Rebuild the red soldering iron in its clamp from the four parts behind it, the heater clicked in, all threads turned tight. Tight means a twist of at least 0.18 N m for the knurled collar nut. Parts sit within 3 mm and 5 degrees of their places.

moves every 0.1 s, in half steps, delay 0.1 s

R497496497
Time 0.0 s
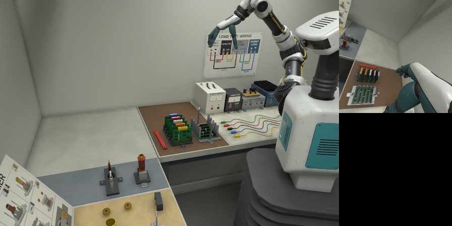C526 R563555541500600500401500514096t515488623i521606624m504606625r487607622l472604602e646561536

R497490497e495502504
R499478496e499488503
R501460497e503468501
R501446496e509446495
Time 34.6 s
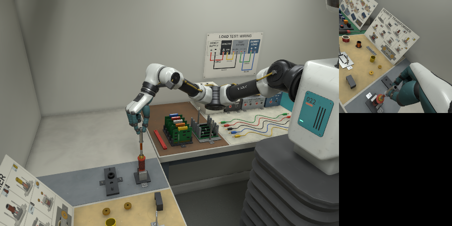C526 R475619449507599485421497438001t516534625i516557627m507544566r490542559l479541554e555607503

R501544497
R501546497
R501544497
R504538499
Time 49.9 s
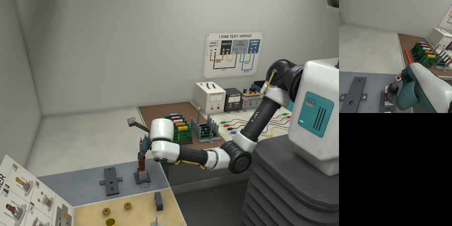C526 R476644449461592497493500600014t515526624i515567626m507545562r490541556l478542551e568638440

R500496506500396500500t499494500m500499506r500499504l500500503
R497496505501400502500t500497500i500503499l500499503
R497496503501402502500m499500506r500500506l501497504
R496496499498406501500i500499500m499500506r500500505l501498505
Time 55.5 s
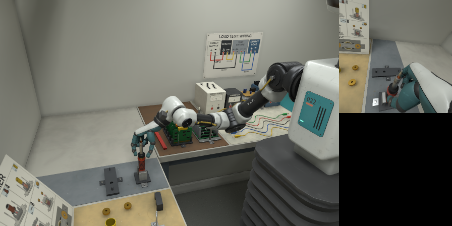C526 R476644450498592462400500505021t515521624i515572625m507543574r490539564l479539559e571621501

R491494499498418501500
R491496499498418501500
R493494498498418501500
R494494496500414500500
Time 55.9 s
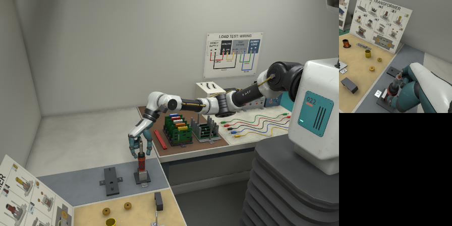C526 R475644450521592467415500448021t515521624i515572625m507543574r490540566l479539560e559614499

R496496493500408500500
R497496491500404500500t500504500i500495500
R499496490500418500500
R502494493500444500500t500504500i500494500
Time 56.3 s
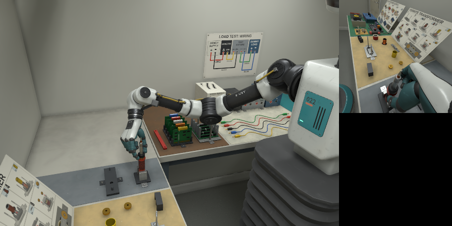C526 R474644449537592486465500406018t515523624i515570626m507543574r490540566l479539560e540611478

R506496500501488502500t500503500i500494500
R506496504503532501500t500503500i500494500
R507498508502568499500t500499500i501494500
R507498508502592499500t501503499i501494498l500500499
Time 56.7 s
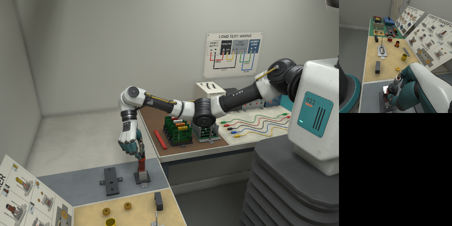C526 R474644449537592488470500405013t515526624i515565626m507543574r490540566l479539560e540611479

R508498506500594500500t501508498i502489496m500500497r500501498l500500497
R508498504500588500500t501513497i502484495r500500497l501500497
R508498504500586500500i502484495m500500497
R509496501501586502500m500500497r500500497l501501497
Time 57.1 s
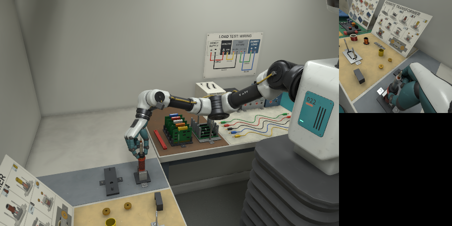C526 R475644450524592469419501441011t515528623i516565626m507543572r490541564l479539557e559615499

R510496499499582503500m500500497r500500497
R510498499499584503500m500500497
R509496497501588502500m500500497r500500497l500500498
R509496497500590500500
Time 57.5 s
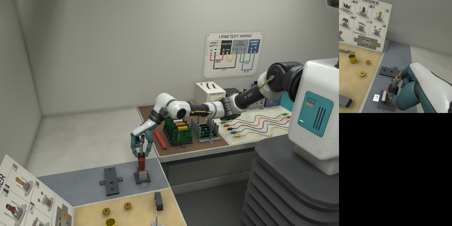C526 R475644450501592461400500498010t515529624i516565626m507543568r490540561l479540555e571620501

R507496496500592500500m500500497r500501497l500500498
R507496496500592500500
R509496495502594499500
R508498493502598499500i502486496m500501498r499501499l500501499
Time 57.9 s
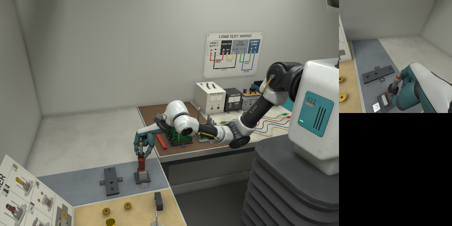C526 R475644450477592468419501559011t515528624i516564625m507544565r491541558l479540552e575638472

R508498491502604499500
R506496492502608499500
R503496491503606501500t501512497m500501499r500501499l500501499
R503496491503584501500
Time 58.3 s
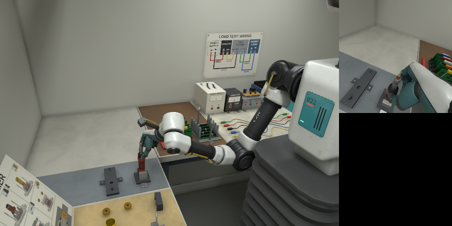C526 R476644450462592491479501598011t515528624i516564625m507544563r490542557l478541552e569638441

R503496495502550499500t501508498i501491497
R504496499500504500500t500502500i500498500m500499500l500499500
R504496501500460500500t500498500i500501500r500499501l500499501
R504496505500422500500t500496500i500503500
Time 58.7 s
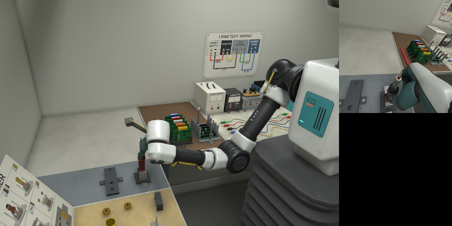C526 R476644449462592506517500599012t515528624i515565626m507545562r490542556l478542551e561634434

R503498508500400500500t500494500i501506500m500500502l501500501
R498496507501394502500t500494500i500506499m500499506r500500503l501499504
R497496505501396502500t500498500m500500507r500499504l501499503
R497494503500402500500i499501500m499500506
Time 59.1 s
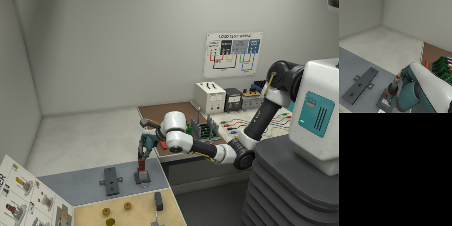C526 R476645450466592482453500588020t515522624i516571626m507544565r490541558l478541553e573640450

R496494501500406500500m499500506r500499505l501498503
R496494499498410501500
R497496499498414501500m500500502r500500504l500499503
R497496499499414498500m500500502r500500502
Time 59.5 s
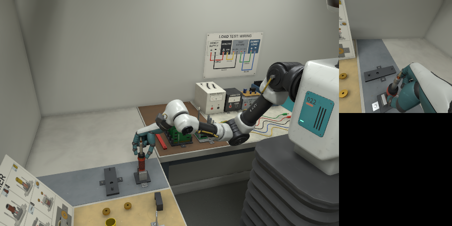C526 R475644450488592464405500531020t515522624i515572626m506543573r490540564l479538557e574629492

R496498499499416498500r500500502
R492496501497418499500l500501501
R492496501498420501500
R491494499498420501500
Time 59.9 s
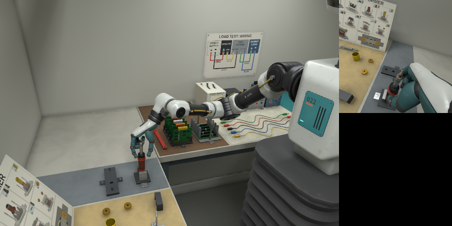C526 R476645450510592463403501477020t515522624i515572626m506543574r490540566l478539558e568617503

R492494496500418500500
R494494494500412500500
R496496493500404500500
R497496492498408501500t500504501i500494500
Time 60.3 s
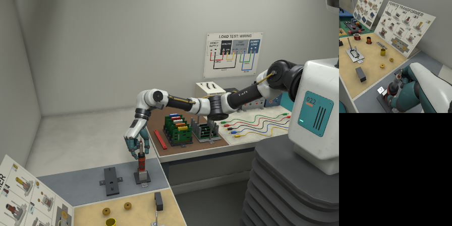C526 R475645450529592475433501426020t515522624i515572626m506543574r490540566l478539559e553615493

R501494491500424500500
R504494494501448502500t500504500i500493499
R506496498501476502500t500505500i500493500
Rt500506500i500494500
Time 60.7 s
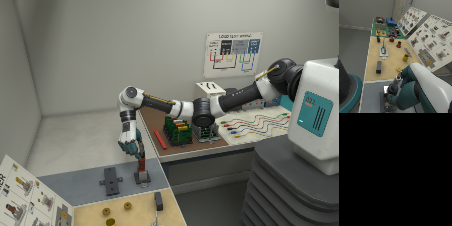C526 R474644449538592492481499402014t515525625i515567626m506543574r490540566l478539559e537609474

R503496501502500499500t500502499i500498499
Rt500506498i501493497m500500498r500500499
Rt501511496i502487495m500500497r500500497l501500497
R503496501500508500500t501513496i502485495
